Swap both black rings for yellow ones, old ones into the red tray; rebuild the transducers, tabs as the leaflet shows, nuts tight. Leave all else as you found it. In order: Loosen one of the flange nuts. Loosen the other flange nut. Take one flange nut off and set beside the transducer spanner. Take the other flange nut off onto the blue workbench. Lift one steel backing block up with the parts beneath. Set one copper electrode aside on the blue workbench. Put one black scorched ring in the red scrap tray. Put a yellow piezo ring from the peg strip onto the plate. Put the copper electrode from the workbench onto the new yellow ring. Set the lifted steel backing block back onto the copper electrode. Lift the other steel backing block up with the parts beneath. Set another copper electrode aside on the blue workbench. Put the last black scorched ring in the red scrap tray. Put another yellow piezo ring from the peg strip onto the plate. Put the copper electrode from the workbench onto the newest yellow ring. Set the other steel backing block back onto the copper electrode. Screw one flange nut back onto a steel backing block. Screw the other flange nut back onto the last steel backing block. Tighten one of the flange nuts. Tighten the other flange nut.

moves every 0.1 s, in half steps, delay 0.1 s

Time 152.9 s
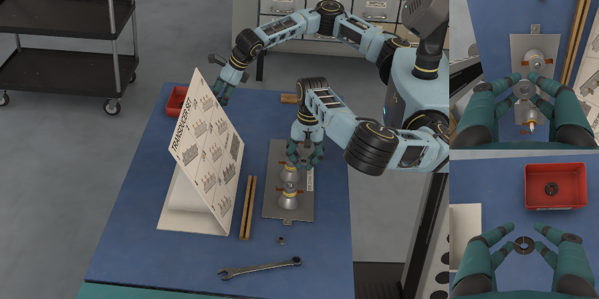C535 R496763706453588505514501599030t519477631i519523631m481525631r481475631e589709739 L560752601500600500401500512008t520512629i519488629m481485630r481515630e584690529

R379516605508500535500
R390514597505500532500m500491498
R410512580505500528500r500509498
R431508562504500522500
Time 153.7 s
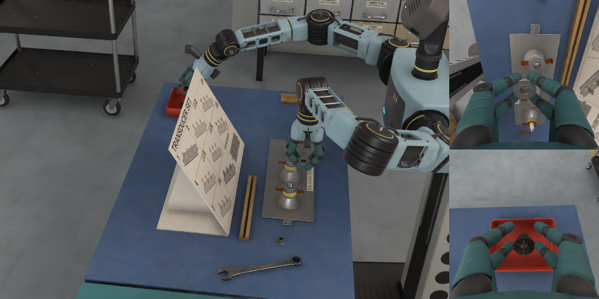C535 R472766726436576508513501599030t519477631i519523631m481524631r481475631e583715734 L560752601500600500401500512008t520512629i519488629m481485630r481515630e584690529

Rm500489498
hold
R502500498r500511498
R499506494502500502500m500489497
R496514490
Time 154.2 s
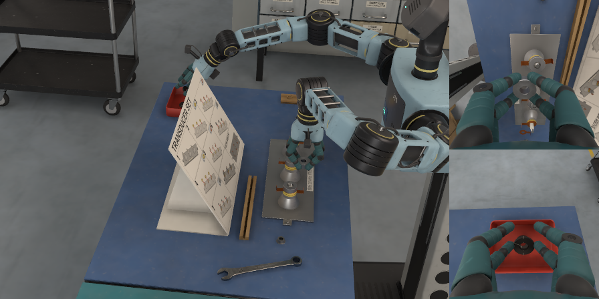C535 R472767726435575508514501599030t519477631i519523631m481524632r481475632e583715734 L560752601500600500401500512008t520512629i519488629m481485630r481515630e584690529

R496522490r500512497
R499530492m500488497
R501534496
R502536498m500488496r500513497
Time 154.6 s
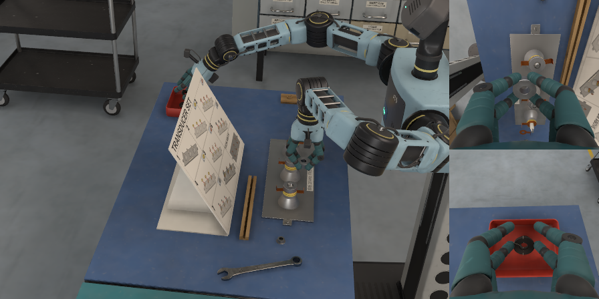C535 R471770725435575509514500599030t519477631i519523631m481524632r481475632e582716733 L560752601500600500401500512008t520512629i519488629m481485630r481515630e584690529

R502534500
R502530500r500513496
R502520500m500488496
R504510497r500514496
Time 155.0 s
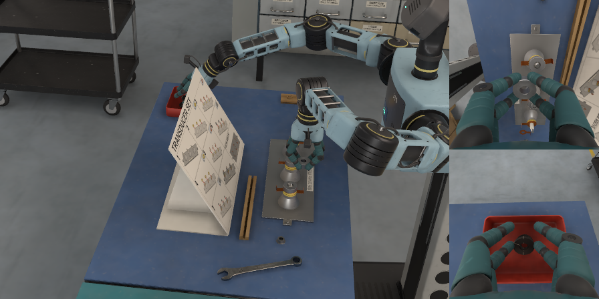C535 R471776725435575509514500599030t519477631i519523631m481524631r481476632e582719732 L560752601500600500401500512008t520512629i519488629m481485630r481515630e584690529

Rm500487496
hold
Rr500514496
hold
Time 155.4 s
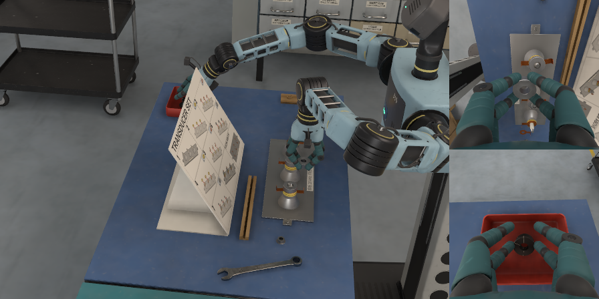C535 R471776725435575509514500599030t519477631i519523631m481524631r481476632e582719732 L560752601500600500401500512008t520512629i519488629m481485630r481515630e584690529

Rm500486496r500514495
hold
hold
R504496499
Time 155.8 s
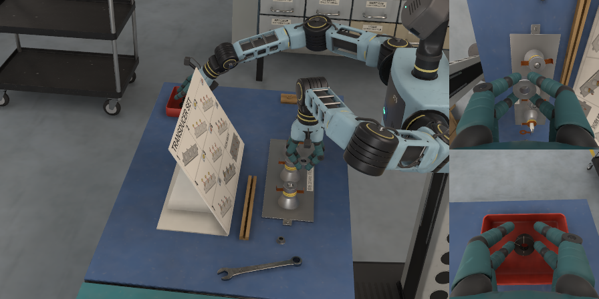C535 R471777725435575509514500599030t519477631i519523631m481524631r481476631e582719732 L560752601500600500401500512008t520512629i519488629m481485630r481515630e584690529

Rm500485496r500514496
hold
hold
Rt500493500i500506500m500491497r500508497
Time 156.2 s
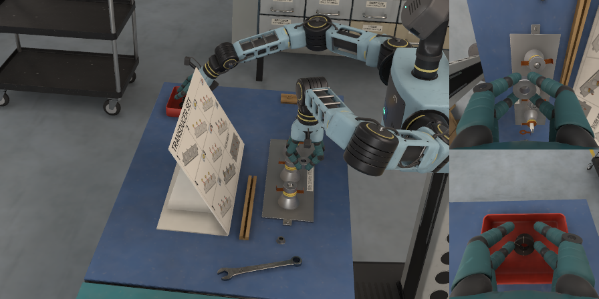C535 R471776725435575509513500599030t519477631i519523631m481524631r481476631e582719732 L560752601500600500401500512008t520512629i519488629m481485630r481515630e584690529

Rt500491500i500509500m500495497r500505497
Rm500496497r500503497
Ri500504500m500497498r500503498
Rm500498499r500502499
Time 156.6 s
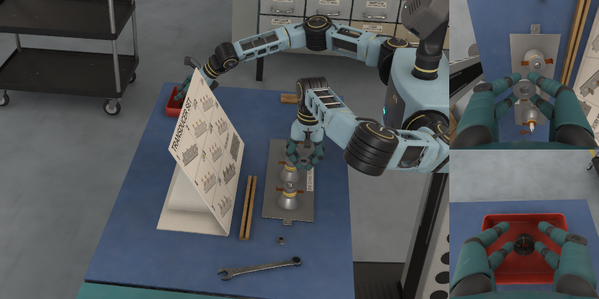C535 R471776725435575509513500599045t519469631i519531631m481525630r481475630e582719732 L560752601500600500401500512008t520512629i519488629m481485630r481515630e584690529

Rm500499500r500501500
Rm500501500r500499500
Rm500502500r500498500
Rm500502500r500498501
Rm500505501r500496501
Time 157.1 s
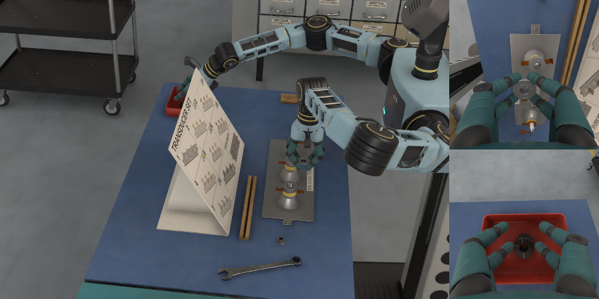C535 R471776725435575509514500599046t519469631i519531631m481526630r481474630e582719732 L560752601500600500401500512008t520512629i519488629m481485630r481515630e584690529

R502496498r500495501
R502482498m500504501
R502466498
R504450497
